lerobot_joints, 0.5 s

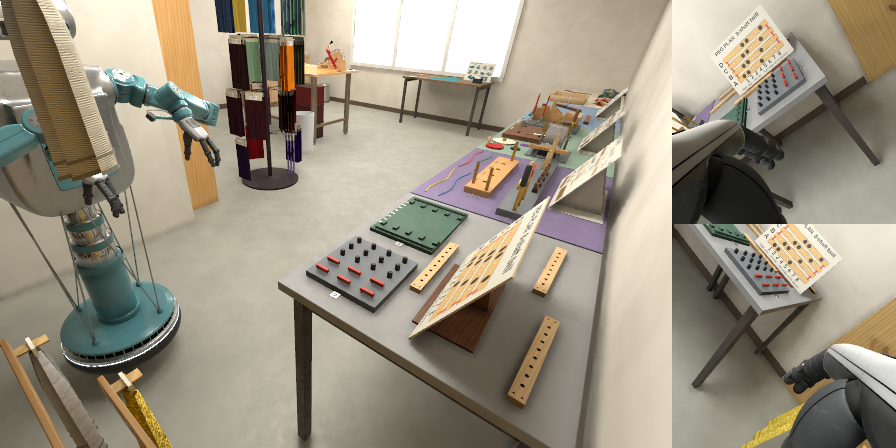R joints 66 45 -59 133 -139 100 -110, 446 -166 172, 0 0 -100, 100 0 0, 96, tips 15 -12 123, 21 106 124, 4 106 125. L joints 65 45 -53 131 44 -101 65, 458 179 192, 0 0 -100, -100 0 0, 96, tips 15 12 123, 21 -106 124, 4 -106 125. Torso joints 307. Base. Camera 1301 -646 595, -33 80 -50, 92 40 4
{"right_j1.pos": 65.6, "right_j2.pos": 44.9, "right_j3.pos": -59.2, "right_j4.pos": 133.2, "right_j5.pos": -138.7, "right_j6.pos": 100.1, "right_j7.pos": -109.7, "right_grip.pos": 100, "right_thumb_x.pos": 15.0, "right_thumb_y.pos": -12.0, "right_thumb_z.pos": 123.1, "right_index_x.pos": 21.2, "right_index_y.pos": 105.6, "right_index_z.pos": 124.3, "right_middle_x.pos": 4.0, "right_middle_y.pos": 106.3, "right_middle_z.pos": 125.3, "left_j1.pos": 64.9, "left_j2.pos": 45.1, "left_j3.pos": -52.9, "left_j4.pos": 131.1, "left_j5.pos": 44.0, "left_j6.pos": -101.4, "left_j7.pos": 65.2, "left_grip.pos": 100, "left_thumb_x.pos": 15.1, "left_thumb_y.pos": 11.9, "left_thumb_z.pos": 123.1, "left_index_x.pos": 21.2, "left_index_y.pos": -105.6, "left_index_z.pos": 124.3, "left_middle_x.pos": 4.1, "left_middle_y.pos": -106.2, "left_middle_z.pos": 125.3, "t1.pos": 307.0, "forward.pos": 0.0, "left.pos": 0.0, "turn_left.pos": 0.0}

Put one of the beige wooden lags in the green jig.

{"right_j1.pos": 65.7, "right_j2.pos": 44.6, "right_j3.pos": -59.3, "right_j4.pos": 132.9, "right_j5.pos": -138.7, "right_j6.pos": 100.1, "right_j7.pos": -109.8, "right_grip.pos": 100, "right_thumb_x.pos": 15.0, "right_thumb_y.pos": -12.0, "right_thumb_z.pos": 123.1, "right_index_x.pos": 21.2, "right_index_y.pos": 105.6, "right_index_z.pos": 124.3, "right_middle_x.pos": 4.0, "right_middle_y.pos": 106.3, "right_middle_z.pos": 125.3, "left_j1.pos": 64.8, "left_j2.pos": 45.2, "left_j3.pos": -52.8, "left_j4.pos": 130.9, "left_j5.pos": 44.1, "left_j6.pos": -101.1, "left_j7.pos": 65.0, "left_grip.pos": 100, "left_thumb_x.pos": 15.1, "left_thumb_y.pos": 11.9, "left_thumb_z.pos": 123.1, "left_index_x.pos": 21.2, "left_index_y.pos": -105.6, "left_index_z.pos": 124.3, "left_middle_x.pos": 4.1, "left_middle_y.pos": -106.1, "left_middle_z.pos": 125.3, "t1.pos": 306.9, "forward.pos": 41.4, "left.pos": 70.2, "turn_left.pos": -2.7}
